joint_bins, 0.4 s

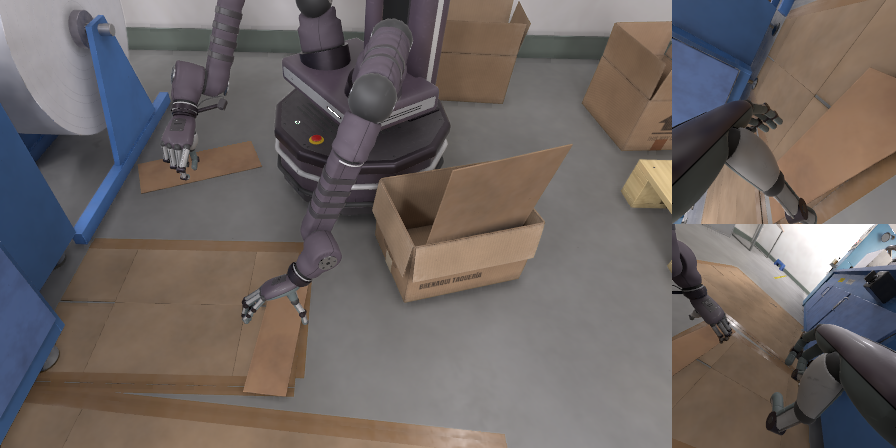R joints -41 58 -24 105 -51 -30 28, 638 133 342, 17 19 -97, 55 80 25, 27, tips 15 12 122, 15 72 122, 6 35 80, -9 32 71, -22 32 63. L joints 43 65 4 93 -58 -23 -34, 590 469 73, 24 25 -94, -77 64 -3, 114, tips 15 30 134, 21 -116 137, 4 -116 137, -12 -117 133, -29 -117 114. Torso joints 8. Camera 822 1099 1081, -39 -59 -71, -84 55 0

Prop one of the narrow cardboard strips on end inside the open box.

128 128 128 128 128 128 128 59 128 128 128 128 128 128 128 128 128 128 128 128 128 128 128 134 146 133 111 124 131 125 255 128 128 128 128 128 128 128 128 128 128 128 128 128 128 128 128
